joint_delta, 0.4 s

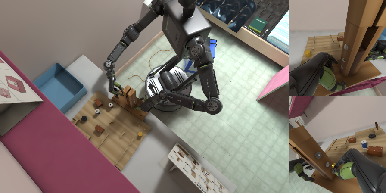R joints 53 0 -52 46 107 -52 -6, 531 161 89, -51 73 -45, 82 58 1, 0, tips 18 38 125, 17 52 126, 6 44 65, -10 42 57, -22 42 52. L joints 42 76 -74 124 11 -41 127, 454 261 64, 31 -54 -78, -86 -51 1, 43, tips 15 -7 124, 15 -86 125, 6 -43 75, -10 -40 66, -21 -39 59. Torso joints 404. Base. Camera 590 649 1261, -15 -33 -93, -91 41 1

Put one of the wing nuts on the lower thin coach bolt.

R522544406603375569596500t501507498i501492497m500500501r500500500l500500500 L508449491445515483453500t500501500i500500500m500500500r500500499l500500500 T501 B500500500
